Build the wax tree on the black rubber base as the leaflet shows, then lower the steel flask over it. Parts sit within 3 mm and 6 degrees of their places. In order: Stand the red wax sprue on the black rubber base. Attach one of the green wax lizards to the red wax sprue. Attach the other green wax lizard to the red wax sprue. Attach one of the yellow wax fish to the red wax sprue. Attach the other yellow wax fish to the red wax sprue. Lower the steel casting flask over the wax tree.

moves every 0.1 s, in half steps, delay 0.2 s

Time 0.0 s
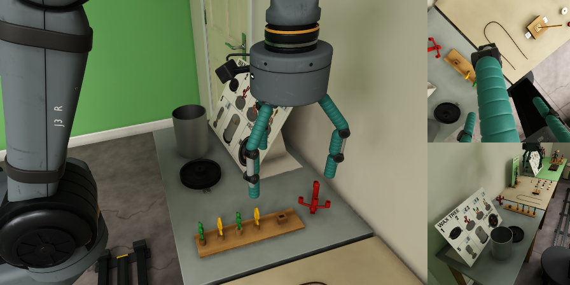C533 R521576343500600501527500404128e464497324

hold
B500505500
B500518500
B500533500
B500541499
B501537499
B501522500
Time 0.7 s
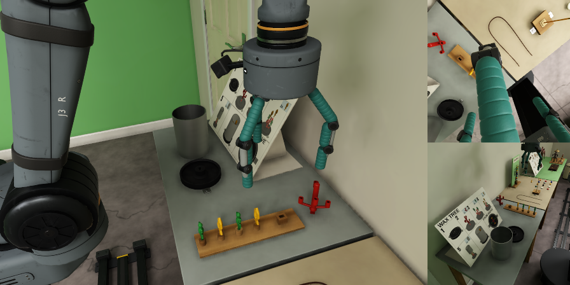C533 R518576352500600501527501404128e462497331

hold
hold
hold
hold
hold
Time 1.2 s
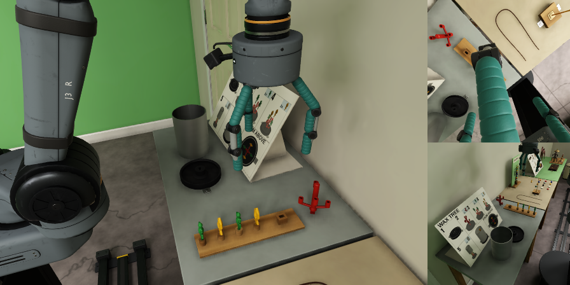C533 R516576359500600501527501404128e460497341

hold
hold
hold
hold
R510508511500494500460
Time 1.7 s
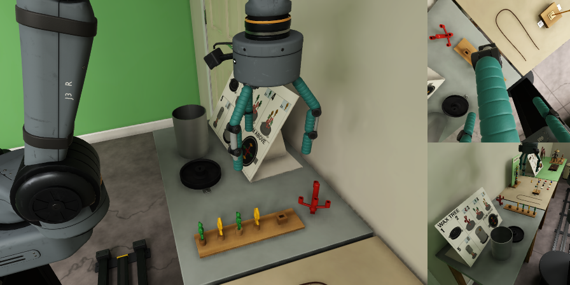C533 R516576360500600501527501404128e460497341

R521518520500488500460
R537532535500478500460
R549542546500470500460
R555546552500468500460
R557546556500468500460
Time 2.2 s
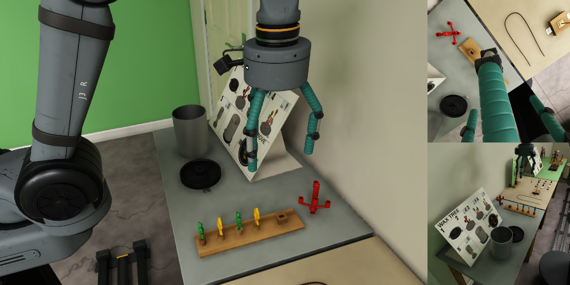C533 R522581366500600501539501408113e465499344

R557548556501466498460
R557548556499464497460
R557548556499466497460
R557550556501466498500
R556550553501466498500
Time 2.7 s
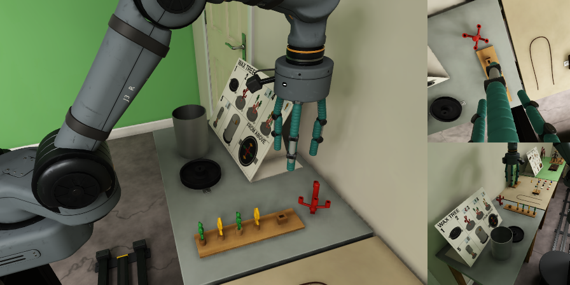C533 R537594381499600500566500424068e482509357

R556550551502466497500
R547548545502470497500
R539542536499476497500
R526532523499484497500
R514522511501490498500
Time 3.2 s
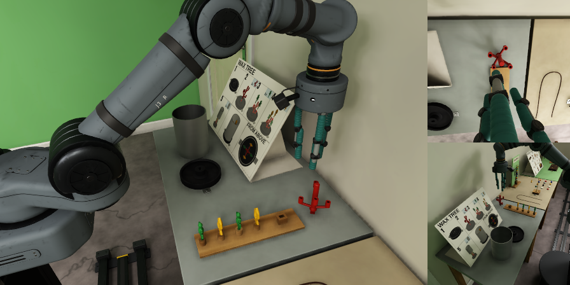C533 R550608394499600500585501447042e496524370

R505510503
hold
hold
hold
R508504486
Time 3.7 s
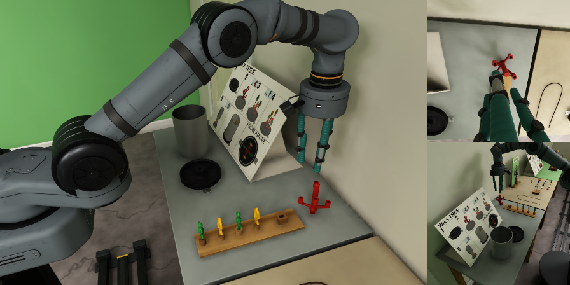C533 R553612396500600500588500452042e500529373

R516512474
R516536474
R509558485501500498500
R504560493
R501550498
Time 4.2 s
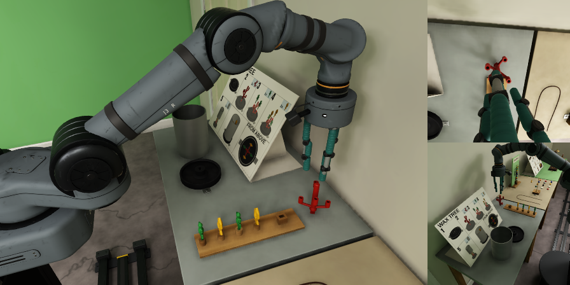C533 R556617392500600500588500452042e502531371

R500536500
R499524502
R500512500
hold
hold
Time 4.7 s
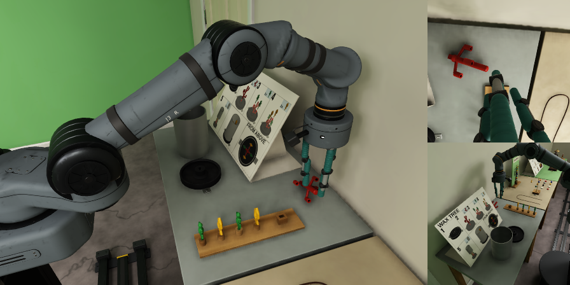C533 R556628392500600500588500452042e503535371

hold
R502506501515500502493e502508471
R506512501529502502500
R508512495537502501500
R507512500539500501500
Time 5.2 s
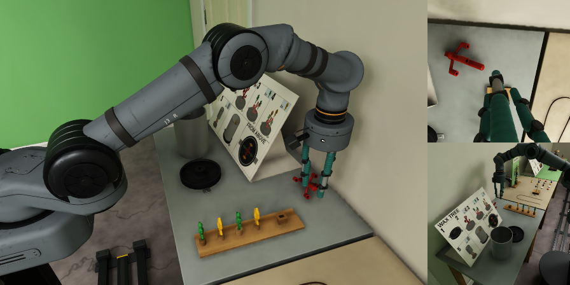C533 R556629392500600507588504452039e504536368

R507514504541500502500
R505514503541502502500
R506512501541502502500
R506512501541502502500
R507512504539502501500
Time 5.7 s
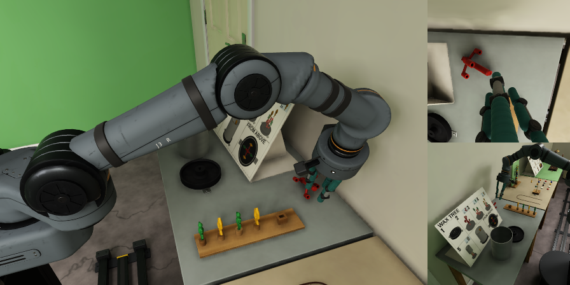C533 R558633392499591541587521456035e506541352

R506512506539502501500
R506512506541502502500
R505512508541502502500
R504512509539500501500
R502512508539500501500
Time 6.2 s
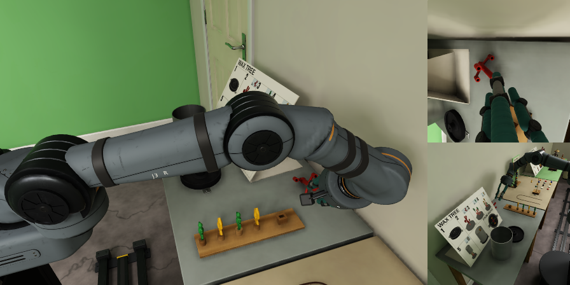C533 R559636393498571571586537465035e509554339

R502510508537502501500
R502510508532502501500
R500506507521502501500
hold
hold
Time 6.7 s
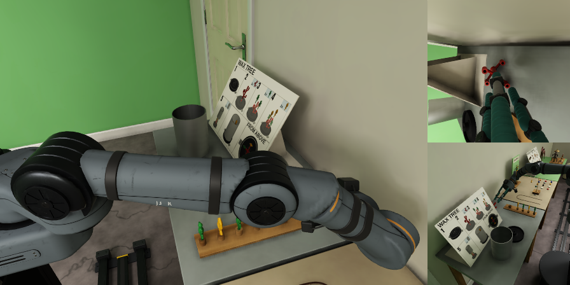C533 R560639395497545589586547479035e510575332

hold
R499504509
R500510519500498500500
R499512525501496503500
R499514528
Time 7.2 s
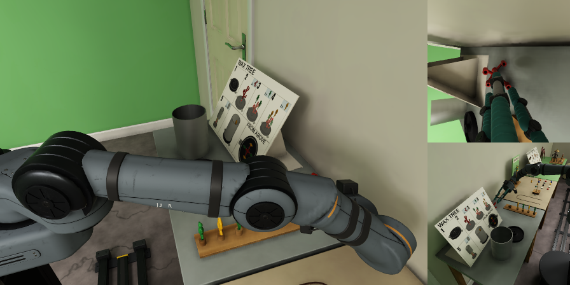C533 R559639397498543590585548479035e510577332

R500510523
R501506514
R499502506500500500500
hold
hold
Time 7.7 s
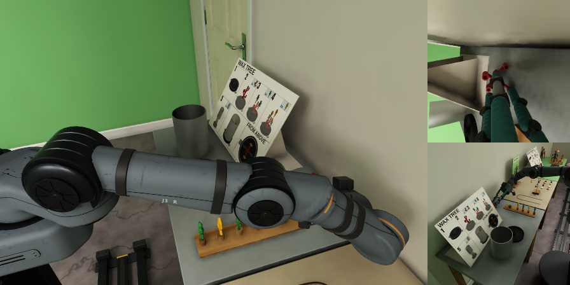C533 R559642402496543590585549481035e511581337

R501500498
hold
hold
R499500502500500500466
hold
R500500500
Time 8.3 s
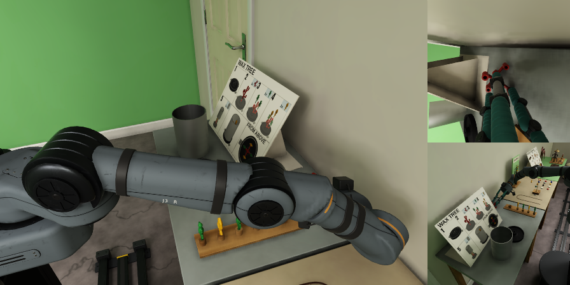C533 R559642402496543590585549481035e511581337

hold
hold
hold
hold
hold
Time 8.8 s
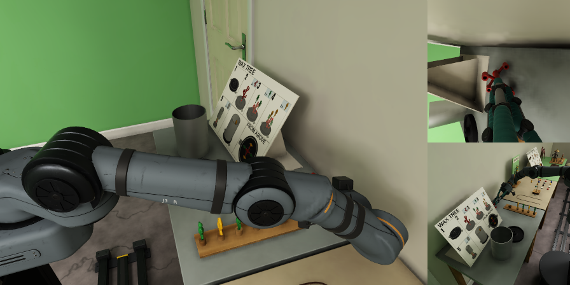C533 R559642402496543590585549481013e511581337

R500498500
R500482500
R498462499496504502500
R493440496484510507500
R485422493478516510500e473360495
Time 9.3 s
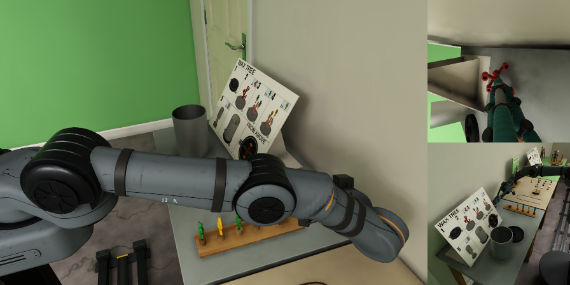C533 R559640402496543590585549480012e511579337

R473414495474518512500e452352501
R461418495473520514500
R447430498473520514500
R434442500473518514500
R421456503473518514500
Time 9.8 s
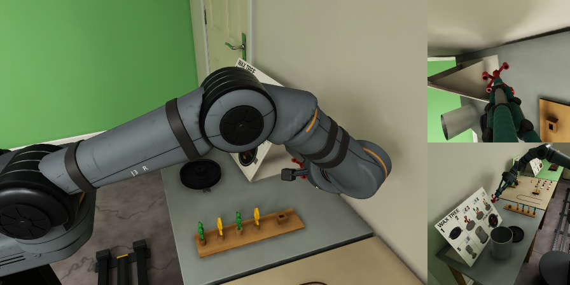C533 R553619401507562579574550455012e502544336

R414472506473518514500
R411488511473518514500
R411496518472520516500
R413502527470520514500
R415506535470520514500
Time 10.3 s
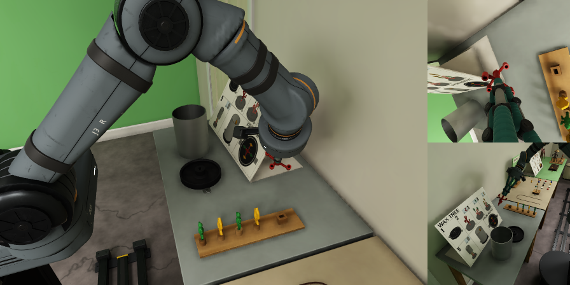C533 R531610402512580559558543430012e481516342

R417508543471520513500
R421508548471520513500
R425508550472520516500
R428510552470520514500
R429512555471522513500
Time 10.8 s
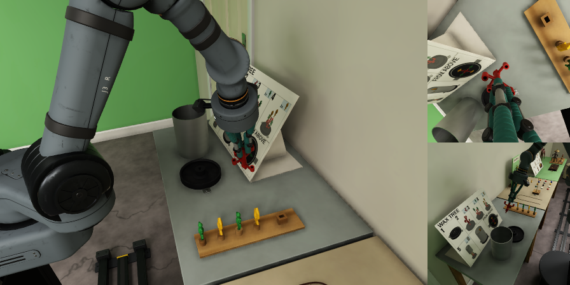C533 R509611413511593535537529412012e467503357

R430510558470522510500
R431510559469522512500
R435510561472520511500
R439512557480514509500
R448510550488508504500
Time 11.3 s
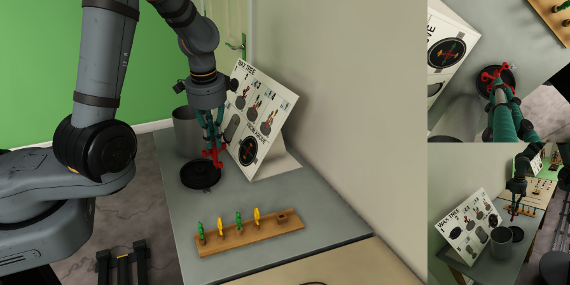C533 R489613428503600508516507402013e462501381

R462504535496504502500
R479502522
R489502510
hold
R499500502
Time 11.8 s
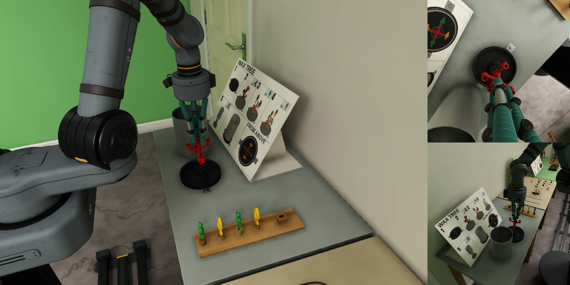C533 R479615438500600500510500401012e459504396

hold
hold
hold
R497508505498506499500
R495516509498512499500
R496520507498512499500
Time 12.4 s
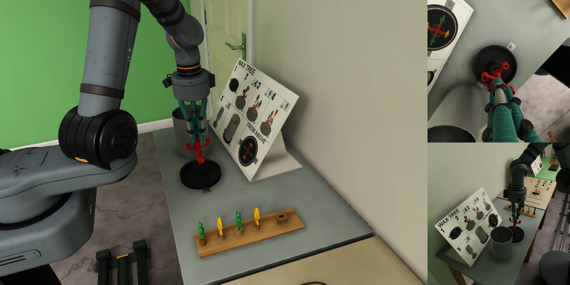C533 R478615438500600500510500400012e458504396

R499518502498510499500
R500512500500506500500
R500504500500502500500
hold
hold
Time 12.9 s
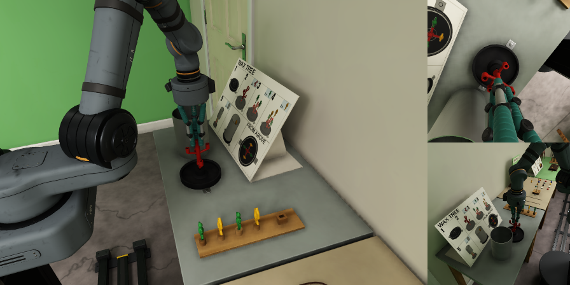C533 R478620440500600499501499400012e459506400

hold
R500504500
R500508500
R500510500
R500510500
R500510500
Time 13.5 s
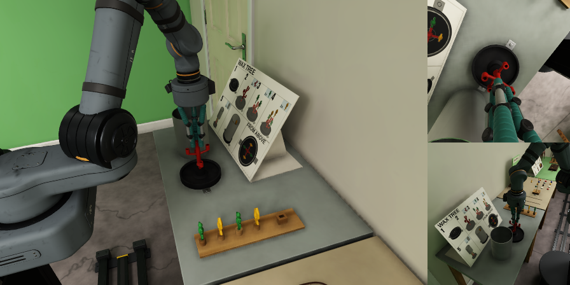C533 R478621440500600499501499400012e459506401

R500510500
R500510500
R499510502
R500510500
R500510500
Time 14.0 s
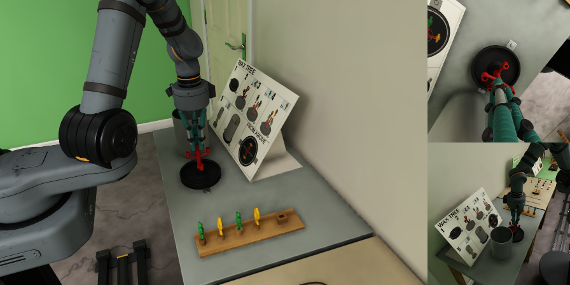C533 R478624440500600499501499400012e460508402

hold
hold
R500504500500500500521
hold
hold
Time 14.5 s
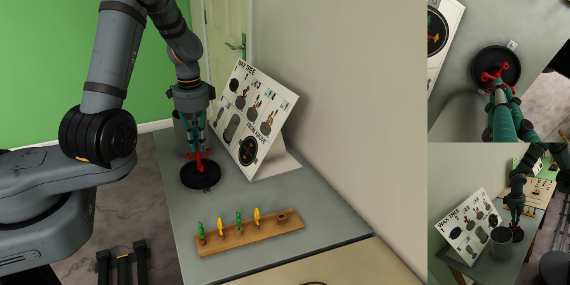C533 R478625440501600499501499400012e460508403

R500500500
hold
hold
R500496500
R500482500
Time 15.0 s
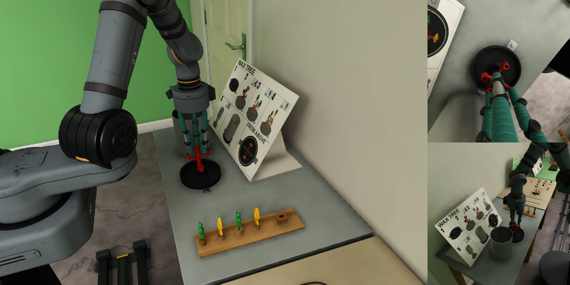C533 R478625440501600499501499400034e460508403

R501464498
R506444487500498500500
R512436472500494500500
R524456442499482502500
R536486414499472502500
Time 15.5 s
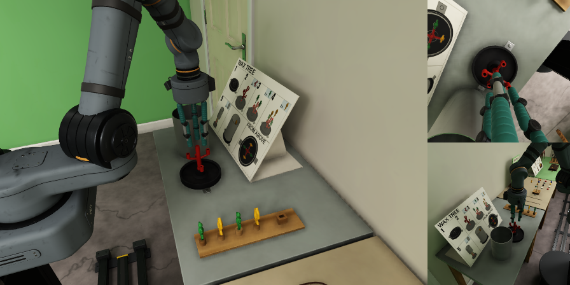C533 R478616438501600499502499400034e458505398

R541508403499466502500
R539514402499466502500
R538516404500466500500
R540518405500466500500
R540520405499466502500
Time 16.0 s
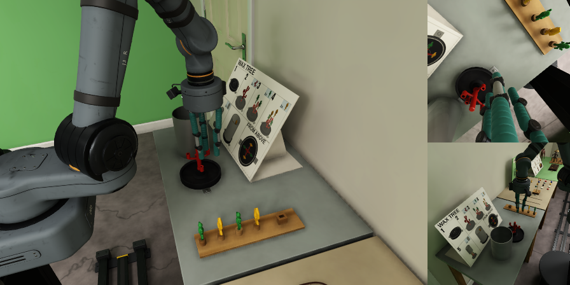C533 R488614415500600500529500404034e461500381

R539520406499466502500
R539522406500466500500
R538522411500466500500
R532524421500470500500
R527524437500476500500
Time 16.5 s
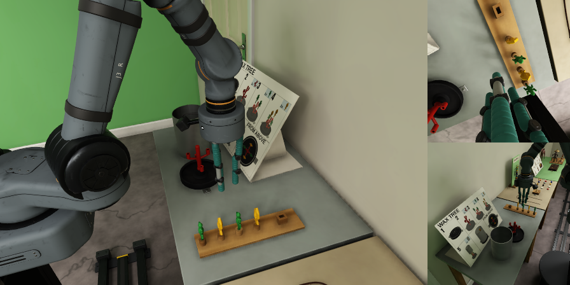C533 R499620389500600500558500419034e467501366

R516522458498484499500
R510516480498490499500
R502510492
hold
R500500500
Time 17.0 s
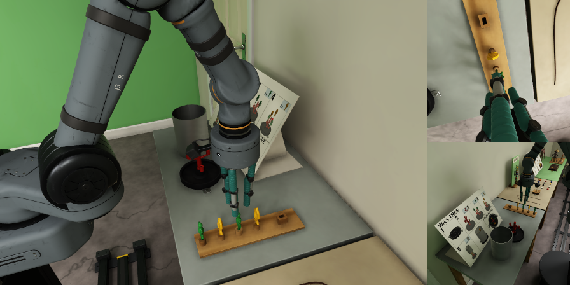C533 R504625376499600500571500430034e473504359

hold
R500502500
R499512502
R499524502
R501538503
R500546500
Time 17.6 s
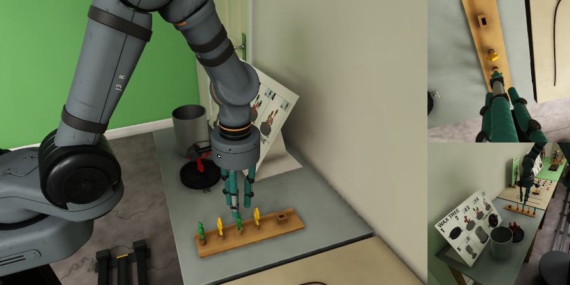C533 R504627376500600500571500430034e474504360

R500544500
R500536500
R500526500
R500518500
R500510500
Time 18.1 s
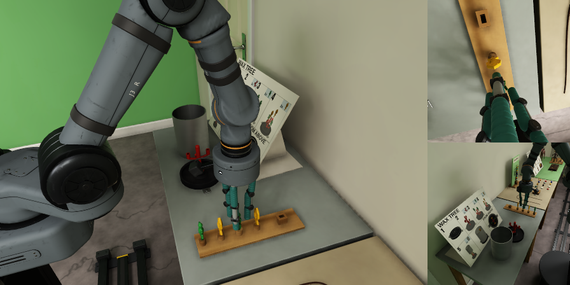C533 R504638376500600500571500430034e482510364

hold
hold
hold
R500500500500500500476
hold
hold
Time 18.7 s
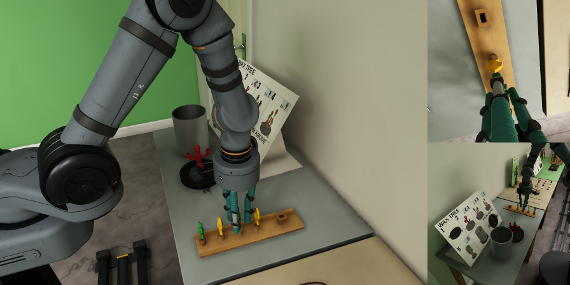C533 R504640376500600500571500430034e483512365

hold
hold
hold
hold
R500500500500500500494
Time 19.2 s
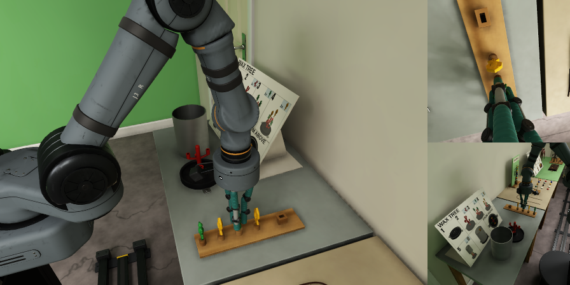C533 R504640376500600500571500430015e483512365

R500490500
R500474500
R498454508
R490436524
R479432546
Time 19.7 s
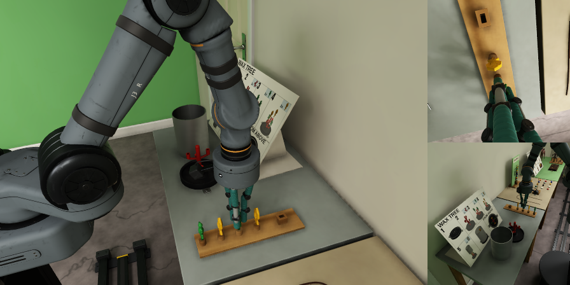C533 R504638376500600500571500430015e481510364

R471444567
R468456583
R465464591500500500500
R462468592e472494539
R462472592e476498539
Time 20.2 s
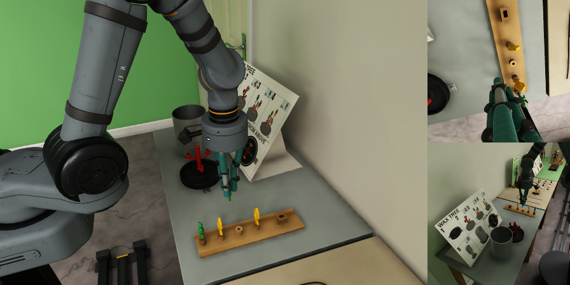C533 R498622390500600500571500430015e469502367

R462472592502502501500
R464474593
R461474594
R462474592
R462476592500500500500
